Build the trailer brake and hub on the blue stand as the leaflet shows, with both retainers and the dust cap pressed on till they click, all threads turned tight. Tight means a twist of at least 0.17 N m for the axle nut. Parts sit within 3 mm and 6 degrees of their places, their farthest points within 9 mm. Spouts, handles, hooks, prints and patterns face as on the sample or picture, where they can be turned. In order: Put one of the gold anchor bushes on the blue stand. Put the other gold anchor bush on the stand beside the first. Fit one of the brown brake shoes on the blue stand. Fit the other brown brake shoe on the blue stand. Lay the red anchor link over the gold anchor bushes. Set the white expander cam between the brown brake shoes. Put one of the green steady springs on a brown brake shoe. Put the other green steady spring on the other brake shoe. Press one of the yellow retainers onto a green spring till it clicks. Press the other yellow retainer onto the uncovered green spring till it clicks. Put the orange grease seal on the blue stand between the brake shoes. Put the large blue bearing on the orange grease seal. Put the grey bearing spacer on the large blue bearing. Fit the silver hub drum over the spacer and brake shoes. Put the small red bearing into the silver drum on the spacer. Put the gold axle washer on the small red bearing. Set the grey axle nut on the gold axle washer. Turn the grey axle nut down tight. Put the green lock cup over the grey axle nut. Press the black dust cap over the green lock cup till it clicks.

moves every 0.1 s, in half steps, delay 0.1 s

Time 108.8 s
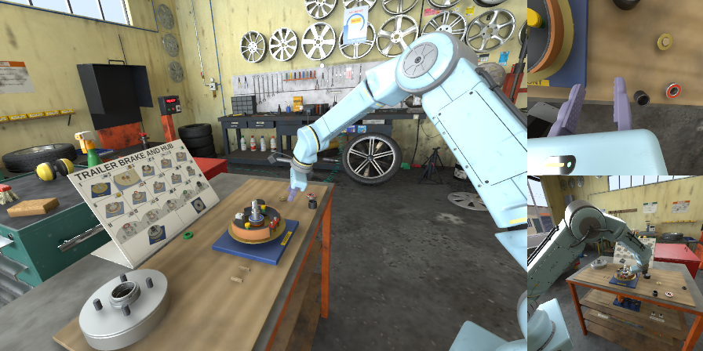C521 R517586435469593520504480598041e576499367

R564542555484464463500
R556538549486468469500
R544532538489478478500
R530522526491486486500
R514510512
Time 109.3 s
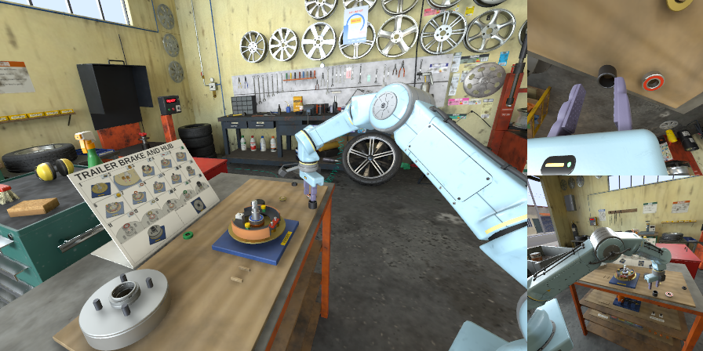C521 R534597449497600502469497595041e572518380

hold
R500500500500500500500
hold
hold
R501512497
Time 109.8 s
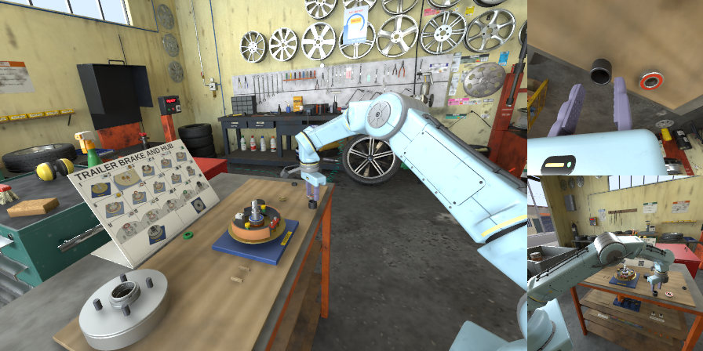C521 R535598451500600500466500594041e571521382

R503522495
R501528497
R501526497
R499522498
R499516498
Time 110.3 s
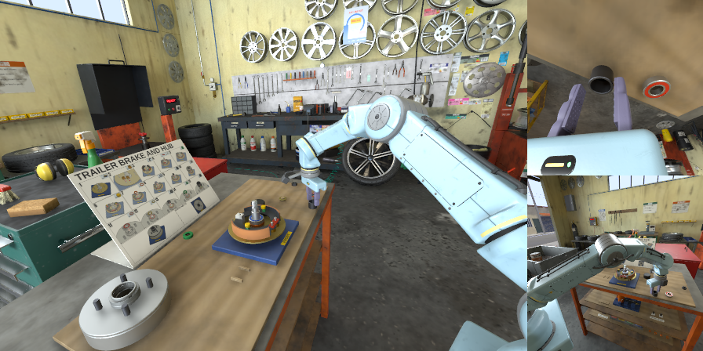C521 R536604450500600500466500594041e571523382

R500508500
hold
hold
R500500500500500500477
hold
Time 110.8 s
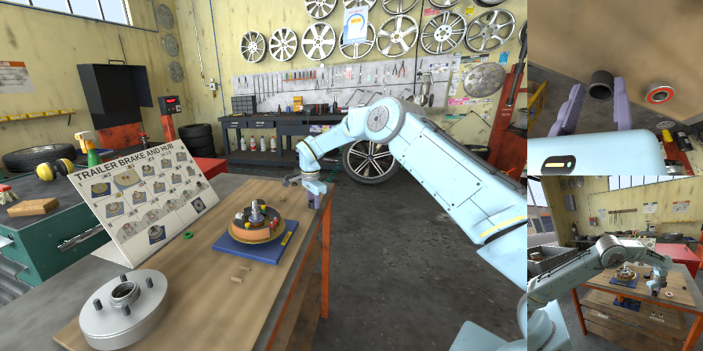C521 R536606450500600500466500594041e571524383

hold
hold
hold
hold
hold
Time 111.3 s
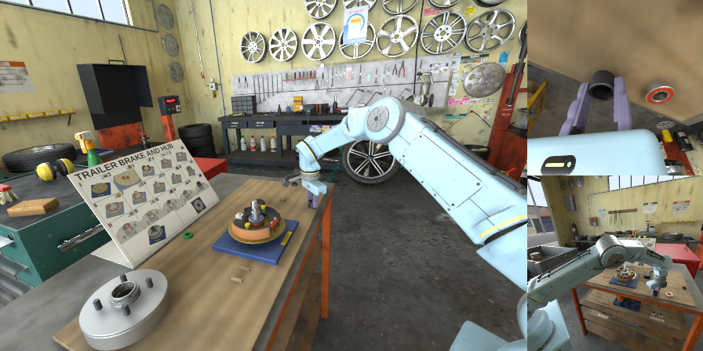C521 R536606450500600500466500594030e571524383

hold
R500484500
R495468497
R477454480500494500500
R454450462500488500500
R437448449500482500500e482458470
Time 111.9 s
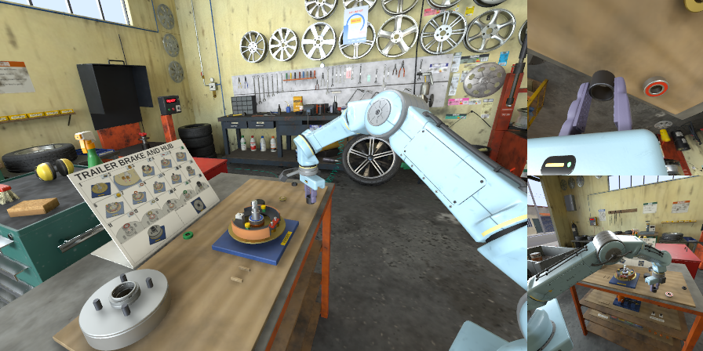C521 R533599447500600500463500593030e570520381

R426450440500478500500e477460470
R423452437500478500500
R423452439498476501500
R423452439498474501500
R425452438500476500500
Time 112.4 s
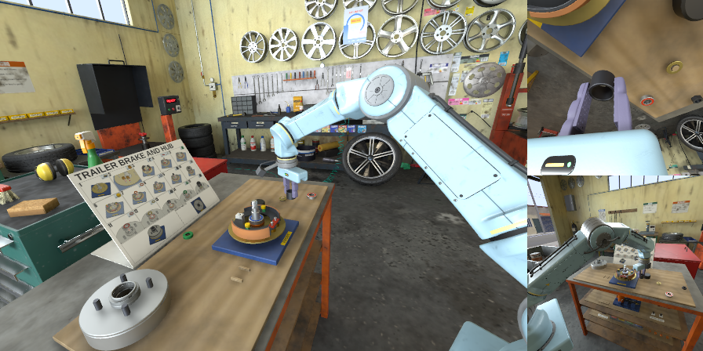C521 R512585431499600500444500583030e563509372

R423450437500476500500
R424452441500476500500
R423456439500478500500e468484473
R428464441500482500500e470490478
R445484455500486500500
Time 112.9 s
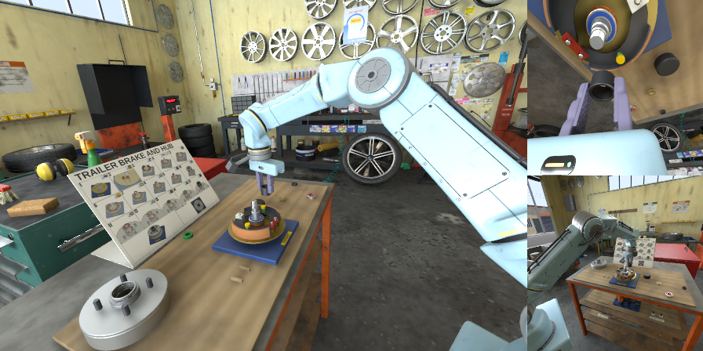C521 R492572413500600500427500569030e553502363

R463506472500490500500
R486510488
hold
R500500500
hold
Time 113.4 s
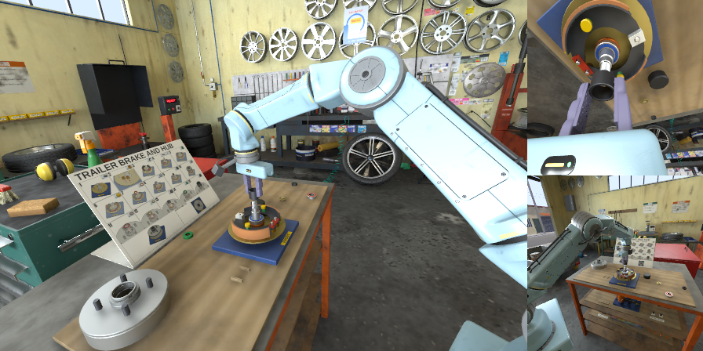C521 R485572408500600500423500564030e549502360

R500502500
R500504500
R498508501
R497510499
R499510498
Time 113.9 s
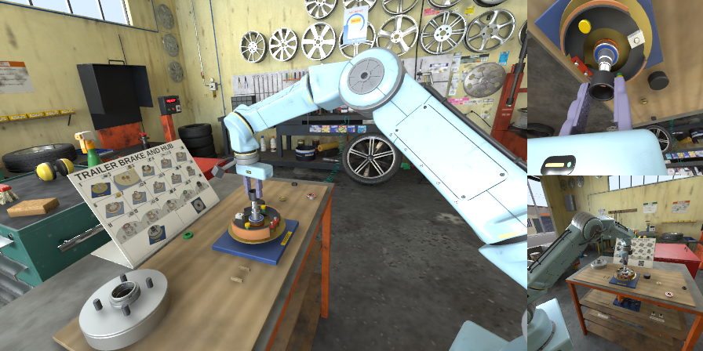C521 R485573408500600500423500564030e549503361

R500510500
R501512502
R500524500
R500536500
R500540500
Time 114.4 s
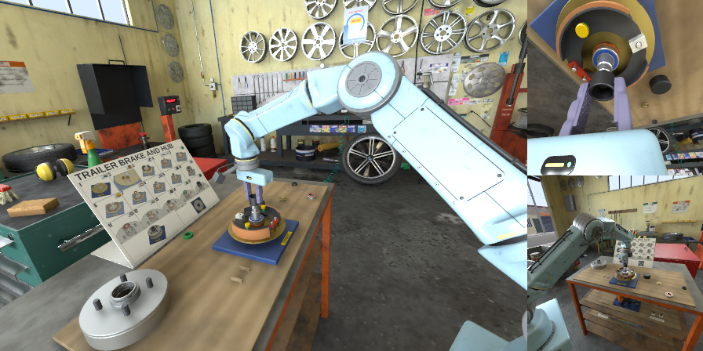C521 R485578408500600500423500564030e548504361

R500538500
R502532499
R500528500
R500520500
R500514500
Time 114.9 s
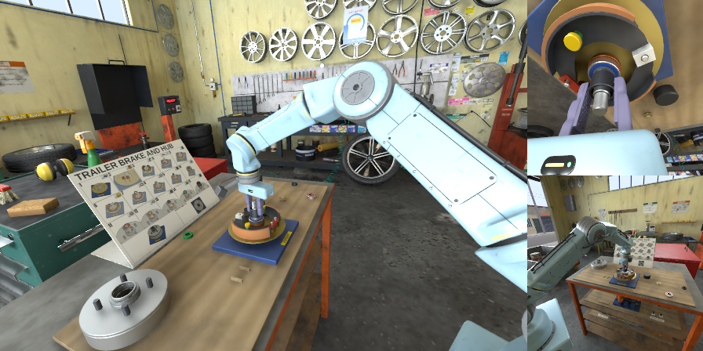C521 R485588408500600500423500564030e547507364

R500508500
hold
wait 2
R500500500500500500510
R500500500500500500505
hold
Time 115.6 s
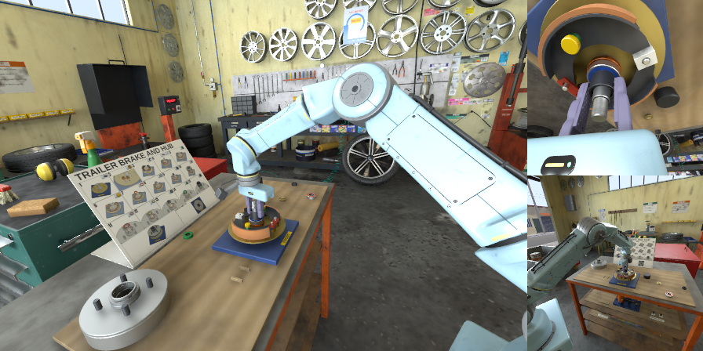C521 R485589408500600500423500564032e547508364

R500500500
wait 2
R498500501
R499496503
R499480503
R500460500
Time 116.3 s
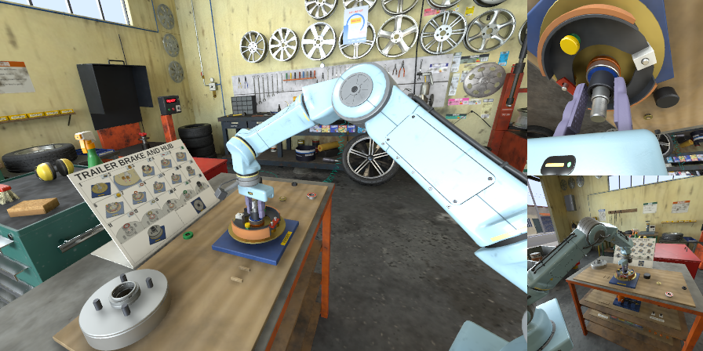C521 R484589408500600500423500564035e547508364

R499440498e509482489
R496434495500496500532
R471456469500478500500
R440484438500458500500
R427506425499446498500
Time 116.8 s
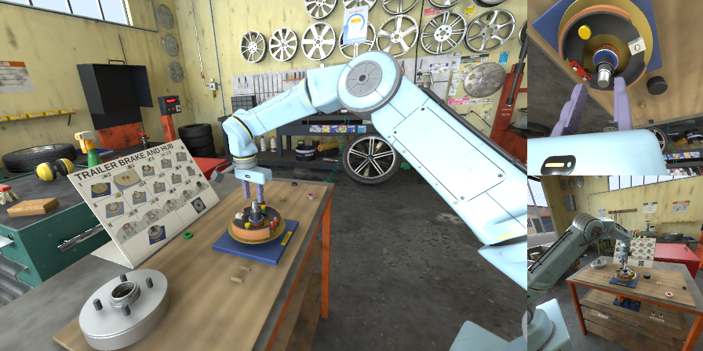C521 R482575405499600500419499559043e547503360

R429514424500442500500
R428518422500438500500e462516487
R428516422500434500500
R427516425500430500500
R426516421500428500500
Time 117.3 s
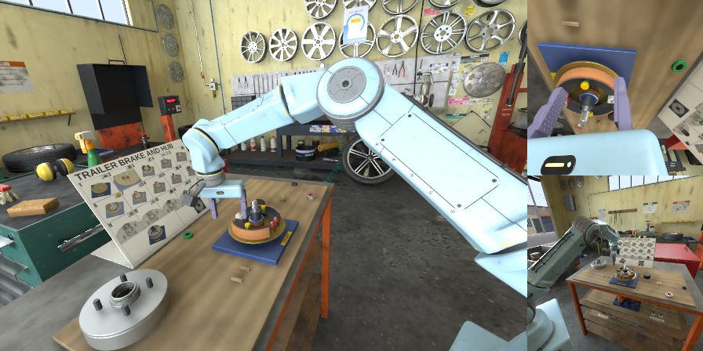C521 R462578384500600500400500505067e536507355

R426518421500428500500
R426516423500428500500
R428516422500428500500
R426518421500430500500e445544472
R426516423500434500500e443548466
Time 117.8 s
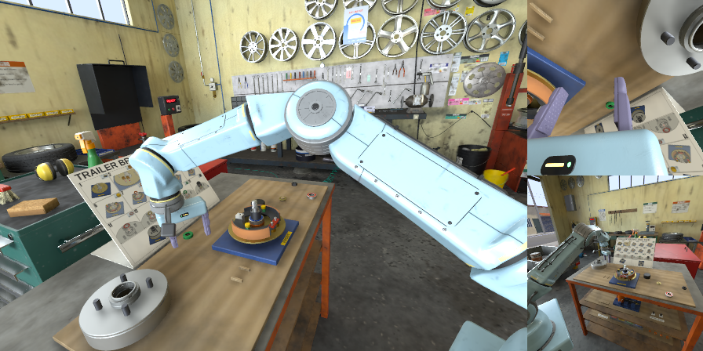C521 R442583362500600500420500440067e521515348

R430516426500438500500
R431516424501442502500
R432516428499448503500
R447512446500460500500
R464508461500474500500
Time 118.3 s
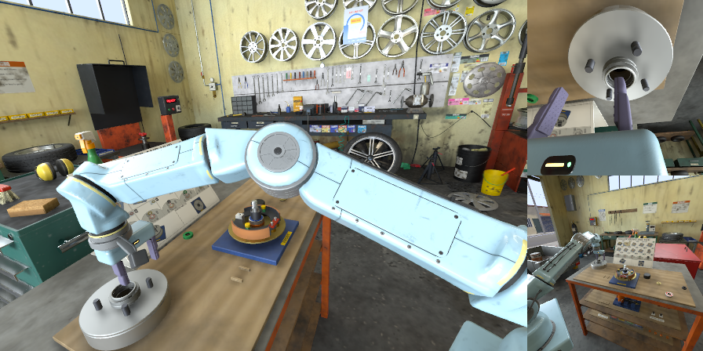C521 R423587341500600499466499406067e504528335

R483504480
hold
R500500500500500500500
hold
hold
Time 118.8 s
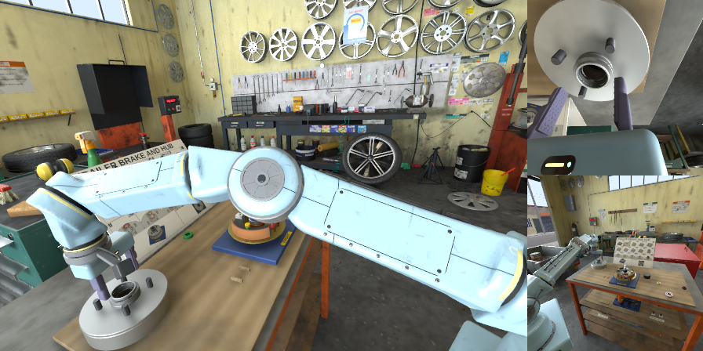C521 R418588336500600499477499403067e499533329

R501514502
R501526502
R501532502
R503530501
R503526501
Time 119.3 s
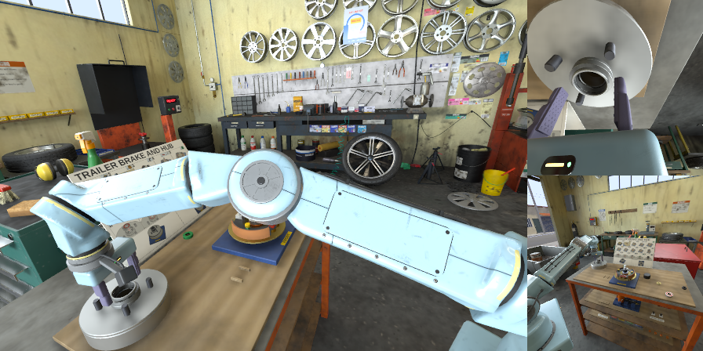C521 R418593336500600499477499403067e499535330

R501520502
R501510502
R501504502
hold
R500500500500500500477
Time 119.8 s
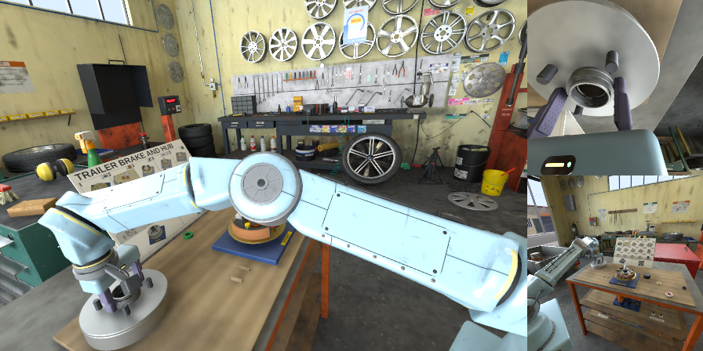C521 R419597337500600499477499403067e499536332

hold
hold
hold
hold
hold
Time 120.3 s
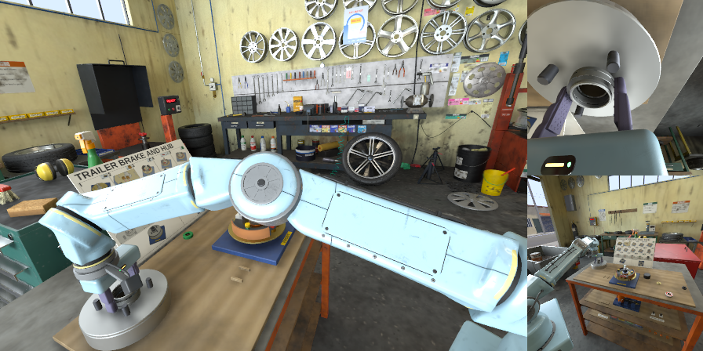C521 R419597337500600499477499403057e499536332

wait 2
R500484500
R503468503
R519450519
R542444539502504499500
R558440557e557438551
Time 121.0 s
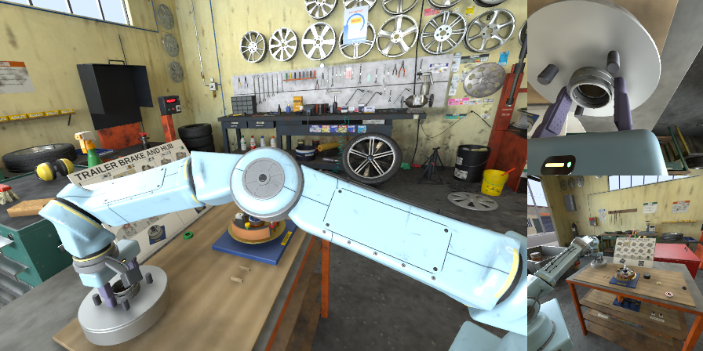C521 R420593338500600498477498403057e501533333

R567444562503504501500e564436555
R569450564503506501500
R571452563502506499500
R572452565502506499500
R571452563502506499500
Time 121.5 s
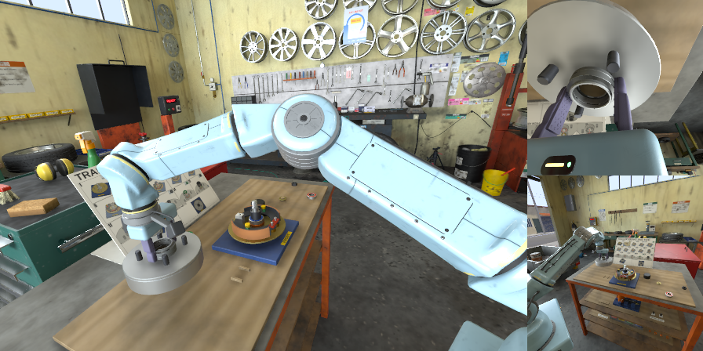C521 R437581355499600498472498404057e518517346

R571452563502506499500
R570452566504506499500e561464526
R569454564504506499500e558468523
R569454564502506499500
R571454563502506499500
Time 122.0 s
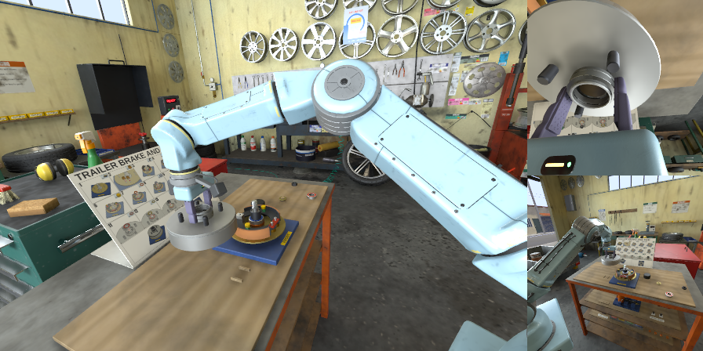C521 R456569373500600499467499406057e536506354

R569454564502506499500
R572454565502506499500
R569458562502506499500
R566474560
R562494555502504499500
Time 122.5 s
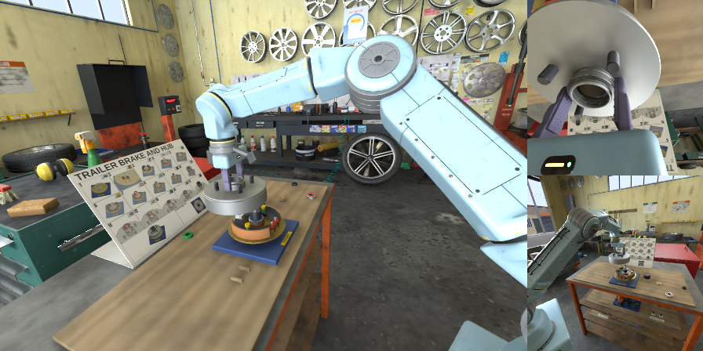C521 R476559390499600498462498408057e550499357

R542514537e531502517
R520526517504502499500
R503518503
hold
hold
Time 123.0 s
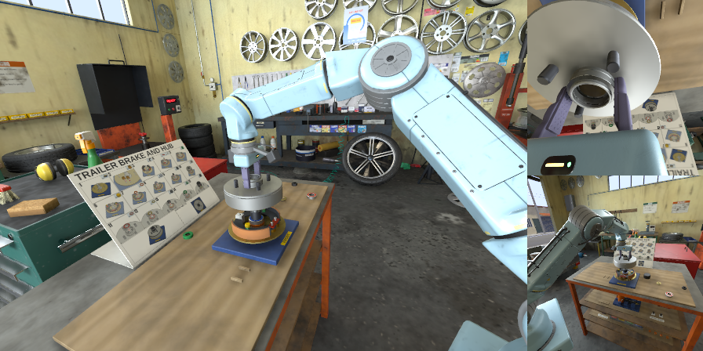C521 R485563399499600499460499408057e557499361

hold
hold
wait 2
R501492497504500499500
hold
hold
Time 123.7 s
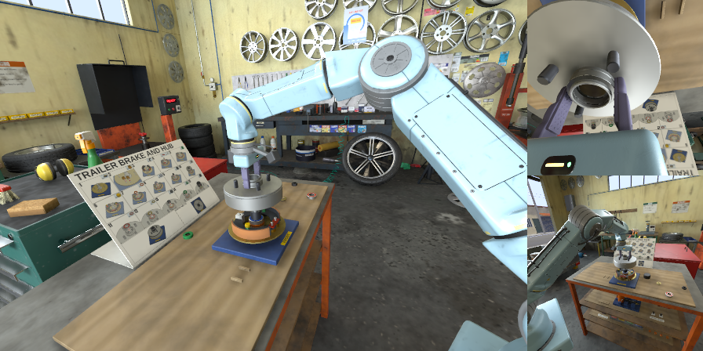C521 R485563399500600500460500409057e557499361

hold
R500500500
R500506500
R502506499
R502502499
R502502499
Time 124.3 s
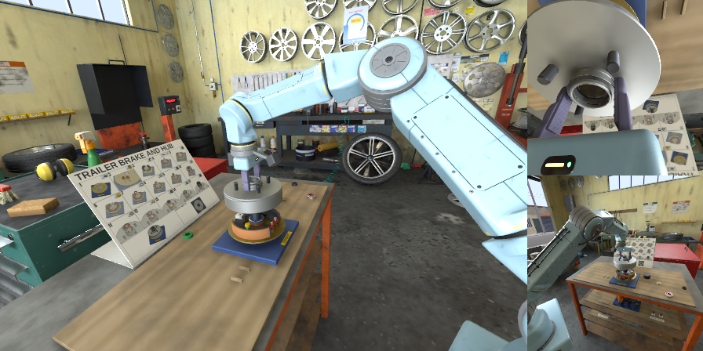C521 R485565399500600500460500408057e557500362

R500506500
R500516500
R501526497
R501532497
R502532499
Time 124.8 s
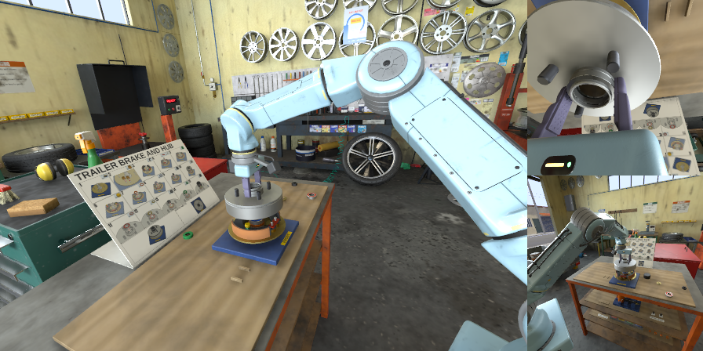C521 R485571399500600500460500408057e556501363

R500534500
R500534500
R500532500
R502530499
R502520499
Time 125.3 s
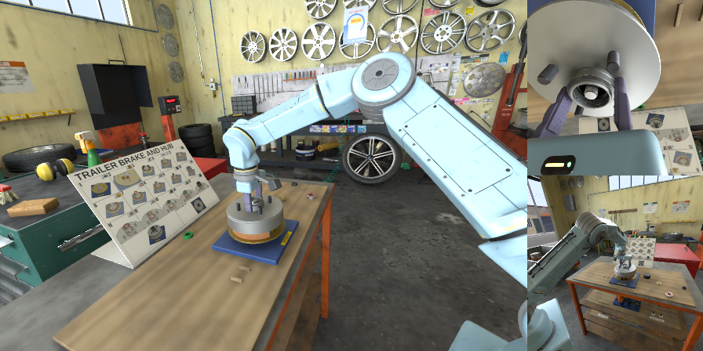C521 R485582399500600500460500409057e555505366

R502514499
R502516499
R502516499e504516513
R502512499e504514513
Re500508506
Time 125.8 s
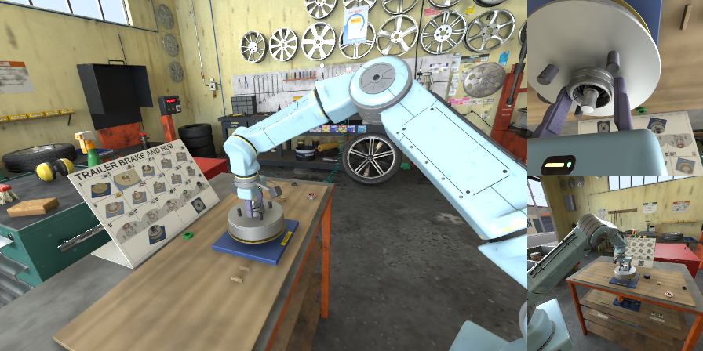C521 R485586399500600501460501408057e555507367

hold
hold
R502500499
R502502499498500501510
R502500499498500501506
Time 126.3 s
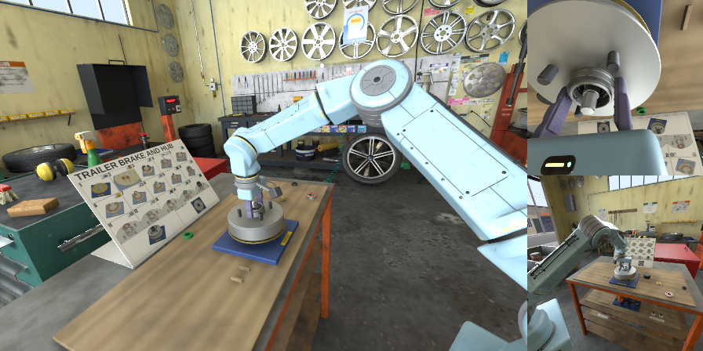C521 R485586399500600501460500408057e556507368

hold
hold
R500500500
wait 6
R498500501
R497496499
R499484498
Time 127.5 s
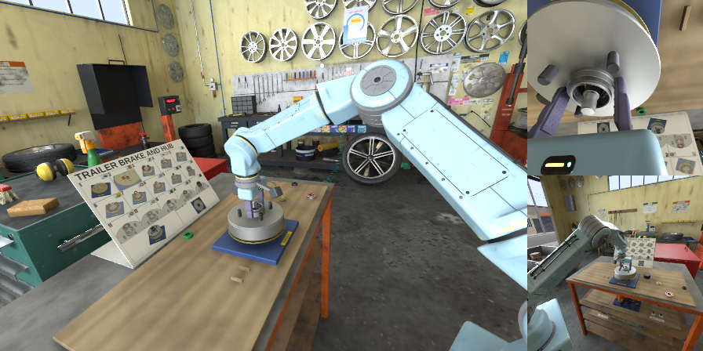C521 R485586399499600500460500408063e556507368

R499468498
R500452500
R503444503500500500488
R522452522500498500500
R543468547500494500500
